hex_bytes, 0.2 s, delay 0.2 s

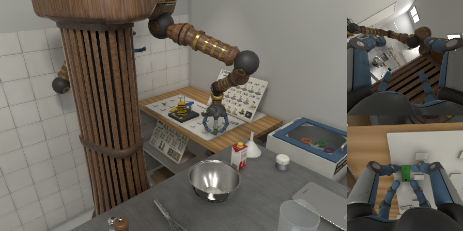R 246 823 1473, 0 100 1, 14 -1 99, 53, tips 0 -36 179, 36 0 179, 0 36 179, -36 0 179. L -257 327 1669, 66 -30 -69, 4 -90 43, 138, tips 0 79 179, 78 0 179, 0 -79 179, -78 0 179. Base. Camera 1714, -1 44 90, 100 2 0

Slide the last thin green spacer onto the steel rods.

8077FD7FF7F4801809D1F80083D8027C48008018027D480582E8008028048017FF8008008004B0800800800800800800800800800800800800800800800
